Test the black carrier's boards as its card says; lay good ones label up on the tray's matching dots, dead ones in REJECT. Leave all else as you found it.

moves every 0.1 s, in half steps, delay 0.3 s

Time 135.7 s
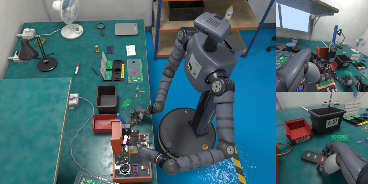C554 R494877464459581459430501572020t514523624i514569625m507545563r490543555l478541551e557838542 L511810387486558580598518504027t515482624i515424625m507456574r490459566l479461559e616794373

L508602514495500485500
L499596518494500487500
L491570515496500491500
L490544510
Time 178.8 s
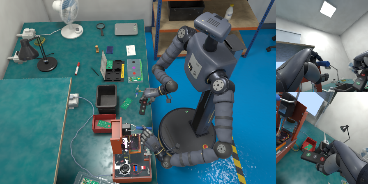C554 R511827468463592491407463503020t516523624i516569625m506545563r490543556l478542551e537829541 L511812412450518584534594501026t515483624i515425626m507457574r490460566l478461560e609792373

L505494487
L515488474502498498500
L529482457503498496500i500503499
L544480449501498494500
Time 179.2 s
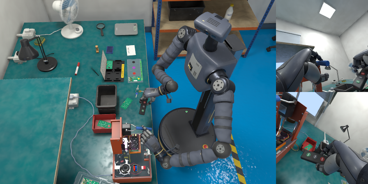C554 R511827468463592491407463503020t516523624i516569625m506545563r490543556l478542551e537829541 L511813412450518585533594500027t515483624i515423626m507457574r490460566l478461560e609791373

L566492454498496489500i501500500
L585508470497492485500i500498500
L584518506496490479500
L567520545494490477500i500499500
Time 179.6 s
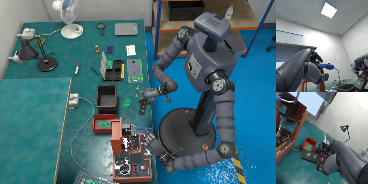C554 R511827467463592491407463503020t516523624i516569625m506545563r490543556l478542551e537829541 L518809403448519584536593502026t515483624i515426625m507457574r490460566l478461560e618785370

L534516580494490478500
L505512599495492483500
L489508608497494485500
L484508607496494487500
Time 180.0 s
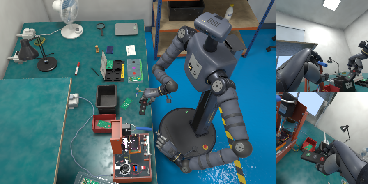C554 R511827467463592491407463503020t516523624i516569625m506545563r490543556l478542551e537829541 L533813404446528579548587502027t515483624i515424625m507457574r490460566l478461560e630776369

L471510600494492487500
L452514591495492485500e462544505
L432516579497494485500
L418516566496494487500
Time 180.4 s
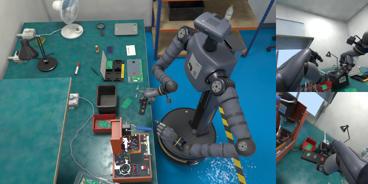C554 R511827468463592491407463503020t516523624i516569625m506545563r490543556l478542551e537829541 L532816429446538575559581502027t515483624i515424625m507457574r490460566l478461560e631778369

L416516557496494489500
L421516552496494489500
L440512537498494491500
L463506523497496495500
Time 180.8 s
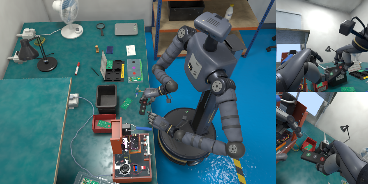C554 R511827468463592491407463503020t516523624i516569625m506545563r490543556l478542551e537829541 L517820445447546571567574503027t515483624i515424625m507457574r490460566l478461560e619792373

L482504509498496498500
hold
hold
hold
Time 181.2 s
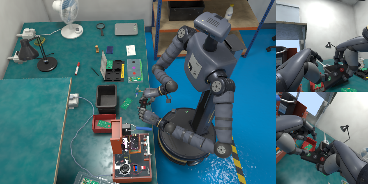C554 R511827468463592491407463503020t516523624i516569625m506545563r490543556l478542551e537829541 L506822453447550569571571503027t515483624i515424625m507457574r490460566l478461560e613802378

hold
hold
hold
hold
hold
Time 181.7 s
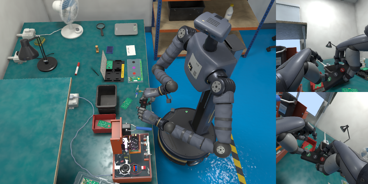C554 R511827468463592491407463503020t516523624i516569625m506545563r490543556l478542551e537829541 L506822452447550568571570504027t515483624i515424625m507457574r490460566l478461560e613802378

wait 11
Rt501525493
hold
hold
hold
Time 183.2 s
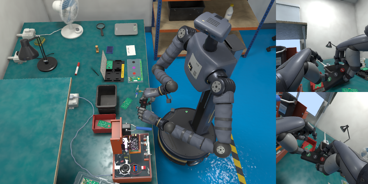C554 R511827468463592491407463503020t516523624i516569625m506545563r490543556l478542551e537829541 L506822452447550568571570504027t515483624i515424625m507457574r490460566l478461560e613802378

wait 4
L497506504
L495514507500502502500
L494516509
L495514507
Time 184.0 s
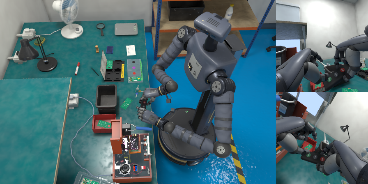C554 R511827468463592491407463503020t515523624i516569625m506545563r490543556l478542551e537829541 L506822452447550568571570504027t515483624i515424625m507457574r490460566l478461560e613802378

L497512507
L497510507
hold
hold
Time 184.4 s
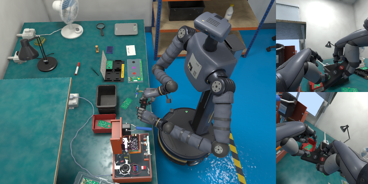C554 R511827468463592491407463503020t515523624i516569625m506545563r490543556l478542551e537829541 L504826454447549569570571503027t515483624i515424625m507457574r490460566l478461560e611804379

hold
L505490493498500500500t499500500
L513478484
L537470468501502504500
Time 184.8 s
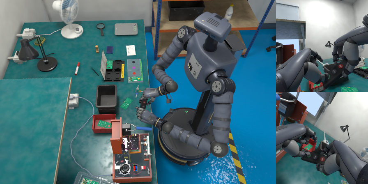C554 R511827468463592492407463503020t514523624i515569625m506545563r490543556l478542551e537829541 L504826455447550569570571503026t515482624i515424625m507457574r490460566l478461560e610804379

Rt504525493 L562470455503504507500
L580474444504504511500
L589480440504506513500
L588484433504508513500
